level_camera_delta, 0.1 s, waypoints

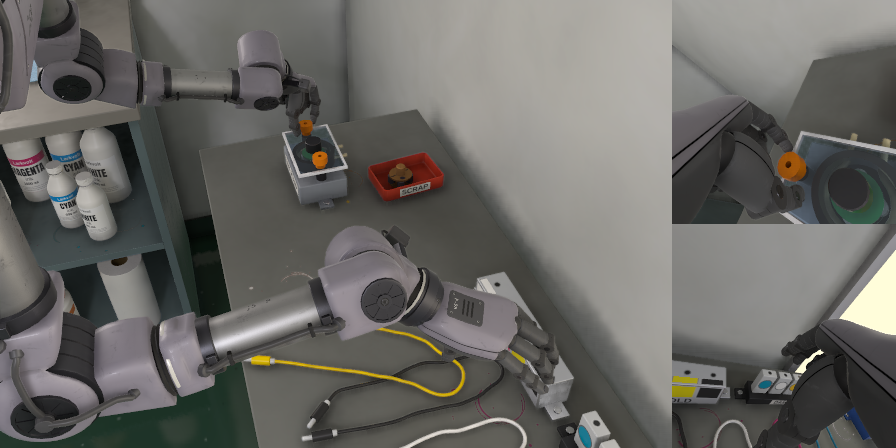R 163 654 501, 29 95 5, 93 -27 -24, 96, tips 15 -12 123, 26 105 124, 5 106 125, -16 106 122, -40 102 103. L -100 740 1159, 0 100 -1, -43 -1 -90, 22, tips 14 -21 124, 23 -73 125, 5 -43 74, -11 -40 66, -27 -37 60. Base. Camera 838, -3 66 75, 100 5 0

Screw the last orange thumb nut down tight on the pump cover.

R500500500500500500500 L501500498502424501501t500500500i500500500m500500500r500500499l500500500 B501500500
